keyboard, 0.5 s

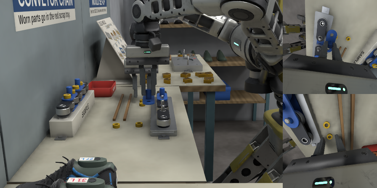R -4 294 1158, 0 100 0, -100 0 4, 33. L 13 225 916, 0 100 0, -100 0 3, 15. Base. Camera 326, -1 25 97, 100 3 0

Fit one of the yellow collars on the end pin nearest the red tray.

R> d1 f18 L> d39 f8 w31 q1 x15
